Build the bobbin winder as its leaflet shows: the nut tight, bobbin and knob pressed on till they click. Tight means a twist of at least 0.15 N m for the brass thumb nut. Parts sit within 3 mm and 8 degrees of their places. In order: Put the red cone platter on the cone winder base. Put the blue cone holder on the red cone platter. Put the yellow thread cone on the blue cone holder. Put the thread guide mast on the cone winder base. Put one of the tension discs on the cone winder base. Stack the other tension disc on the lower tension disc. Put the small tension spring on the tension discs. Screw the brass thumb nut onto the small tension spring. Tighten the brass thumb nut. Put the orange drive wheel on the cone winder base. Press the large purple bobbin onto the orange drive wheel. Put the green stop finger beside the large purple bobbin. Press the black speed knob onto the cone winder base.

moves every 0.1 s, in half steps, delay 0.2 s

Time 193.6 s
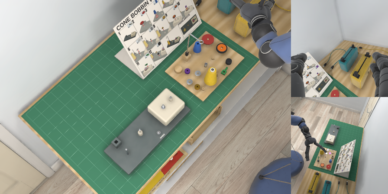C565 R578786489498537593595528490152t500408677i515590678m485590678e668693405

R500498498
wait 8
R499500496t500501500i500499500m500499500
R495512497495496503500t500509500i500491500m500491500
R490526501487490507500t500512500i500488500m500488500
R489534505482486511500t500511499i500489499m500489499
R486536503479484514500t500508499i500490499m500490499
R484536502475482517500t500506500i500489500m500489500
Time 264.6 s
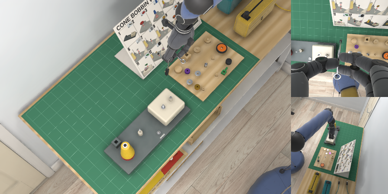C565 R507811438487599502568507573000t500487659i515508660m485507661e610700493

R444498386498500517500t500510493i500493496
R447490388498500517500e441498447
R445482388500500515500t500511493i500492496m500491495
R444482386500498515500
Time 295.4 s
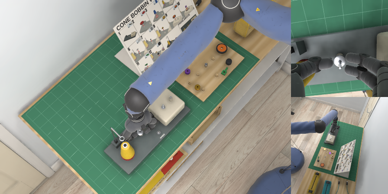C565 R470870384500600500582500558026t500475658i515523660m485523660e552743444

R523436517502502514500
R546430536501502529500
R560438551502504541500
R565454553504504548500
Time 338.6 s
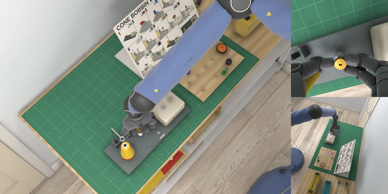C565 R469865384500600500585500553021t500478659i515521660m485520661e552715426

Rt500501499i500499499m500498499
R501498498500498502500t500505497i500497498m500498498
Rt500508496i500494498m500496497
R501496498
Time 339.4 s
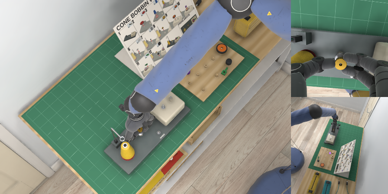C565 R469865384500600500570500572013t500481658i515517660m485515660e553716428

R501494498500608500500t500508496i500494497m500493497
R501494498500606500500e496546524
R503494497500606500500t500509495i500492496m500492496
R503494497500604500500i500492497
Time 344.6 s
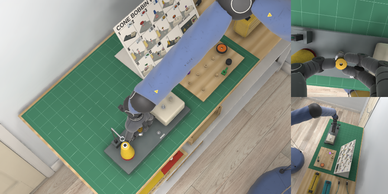C565 R469865384500600500564500577014t500481658i515519659m485516660e552714425

R500496500500578502500
R500496500500602502500t500506497m500495498
R500496500500608500500i500496498
R500496500500608500500t500508496i500495497m500494497e497548528
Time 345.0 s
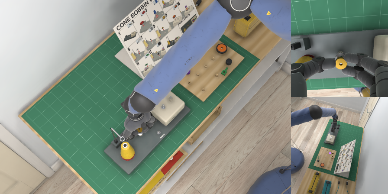C565 R469865384500600500583500556013t500481658i515518660m485516660e552718429

R502496500500608500500
R502496500500606502500t500508496i500494498m500493497
R503496497500604502500e498546523
R503496497500604500500
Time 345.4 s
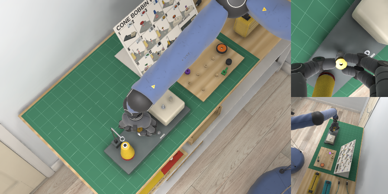C565 R469865385500600500598500479013t500482658i515518659m485516660e552727436

R503496497498602500500
R503496497498602500500e498544515
R503496497500602500500
R503496495500602500500
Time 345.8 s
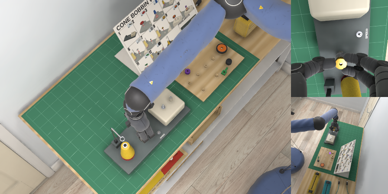C565 R469865385500600500555500416012t500482658i515518660m485515660e553736443

R503496495500602502500e498538509
R503496495500602502500
R502496493500600500500
R502494493498600500500
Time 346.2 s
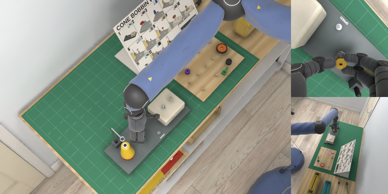C565 R470865386500600500481500402012t500482658i515517660m485515660e553744446

R500494492499600502500e499534504
R500494492500598502500e498526499
R500494492500596500500e494530493
R498494492498598500500e498530499
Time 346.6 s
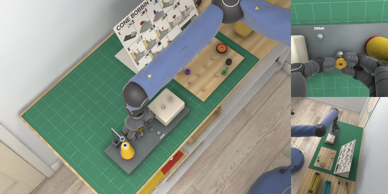C565 R470866385500600500419500441012t500481659i515517660m485515660e553752449

R498496492498596500500
R498494492500566500500
R498494492500526500500t500508496i500496498m500496498e496492491
Rt500503498i500498499m500498499e495478489
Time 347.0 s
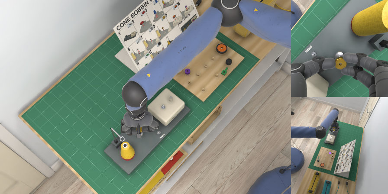C565 R471866385500600500400500510012t500481659i515517660m485515659e554758450

R499494494500492502500t500499500i500501500m500501500
R499496494502460500500t500498500i500502500m500502500e495478487
R499496496502424500500t500498500i500503500m500503500
R499496496502404500500e497468486
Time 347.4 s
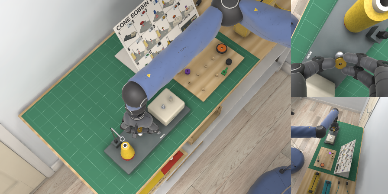C565 R470866385500600500402500520014t500480659i515517660m485515660e553755449

R499498496500400500500
R500498498502400500500t500500499
R500496500502398500500m500500499e496468484
R498498499502396500500t500501499
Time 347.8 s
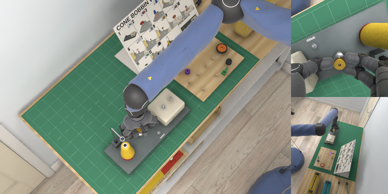C565 R470866384500600500409500458020t500477659i515520660m485518660e553749447

R500496498500398498500e495466479
R501498498500398498500
R500496498502396500500t500502499
R501498498502398500500e495466474
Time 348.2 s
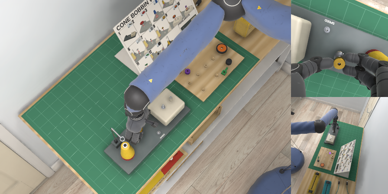C565 R470866385500600500463500407020t500477658i515520660m485518659e553741444

R501496498500398500500
R501496498500398500500t500501500e497464474
R501498496500394500500
R501498496502392500500
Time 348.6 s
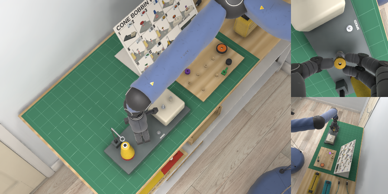C565 R469865385500600500539500408019t500478658i515520660m485518659e552732440

R501498496502392500500e497462464
R501496496500394500500
R501496498500392500500
R503498497500392500500e497464457
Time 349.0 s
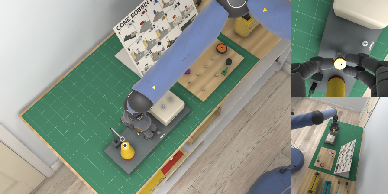C565 R469866385500600501593500463019t500478658i515520660m485518659e552723433

R503498497500392500500t500500501
R501496498500396500500i500496500m500497501
R501498498500420500500i500495500m500496501e497496482
R501496498500448500500t500501500i500499500m500501501e496518507
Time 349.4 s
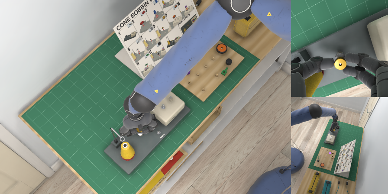C565 R469865384500600500591500542019t500478658i515520660m485518659e552714425

R502498500500474500500t500504498i500498498m500499499
Rt500507496i500496497m500497497
Rt500507496i500495497m500495497
Rt500505498i500497499m500497499
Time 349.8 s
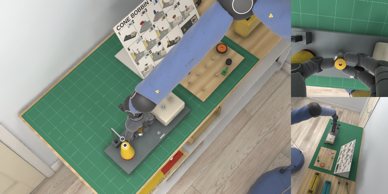C565 R469865384500600500564500577017t500479659i515518660m485517660e553713424

R501496498500508502500t500505498i500497499m500496499
R501496498500546502500
R502496500500586500500i500496498
R502494500498606500500t500506498i500495498m500495498
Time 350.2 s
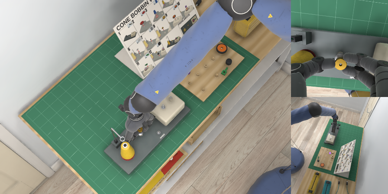C565 R469865384500600500566500575014t500481658i515517659m485517660e553713424

R502496500498610500500t500507497i500495498m500494498
R504494499500610500500t500508496i500494497m500494497
R503494497500610500500e496548526
R503496497500608500500i500495498
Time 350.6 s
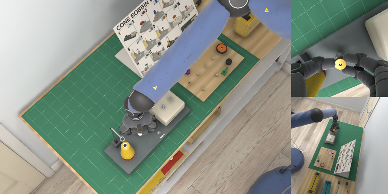C565 R469865385500600500599500514013t500481658i515516659m485516660e553722433

R503494497500604500500
R503494495500602500500
R503494495500604502500e498542517
R503494495500604502500
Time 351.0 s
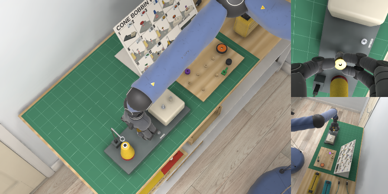C565 R469866385500600500579500438013t500481659i515516659m485516660e553731440

R505494495500604500500
R502494493498604500500e496544509
R502494493498602500500
R502492493500600502500
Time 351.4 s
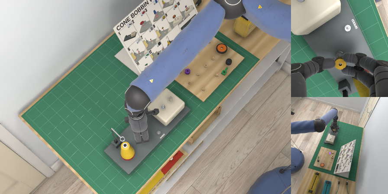C565 R470866385500600500512500401013t500480659i515516659m485516660e553740445

R502494491500598500500e496536501
R502494491500598500500e496534499
R500492492500590502500e498518499
R500494492500572502500e495490487
